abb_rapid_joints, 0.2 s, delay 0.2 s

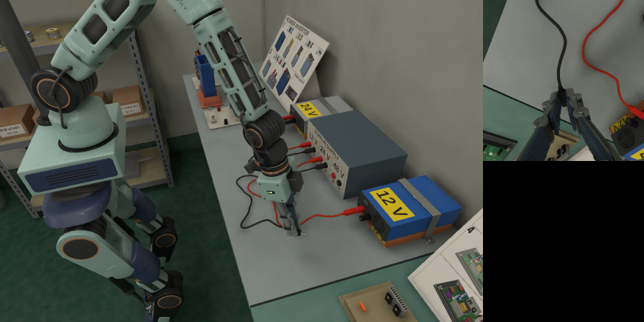R joints 21 46 -14 107 29 14 -17, 483 -295 94, 19 -17 -97, 65 76 0, 12. Torso joints 407. Base. Camera 267 -780 731, 16 76 -63, 96 -25 -7
MoveAbsJ [21.0,46.3,-13.7,107.4,29.4,14.4,-16.7], vmax, fine, tool0;
g_MoveTo 11.7;
Set_torso [407.4];
Set_base [0.0,0.0,0.0];

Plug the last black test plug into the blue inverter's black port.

MoveAbsJ [25.1,50.0,-7.3,97.6,22.7,19.2,-27.7], vmax, fine, tool0;
g_MoveTo 0.0;
Set_base [0.1,0.0,0.0];
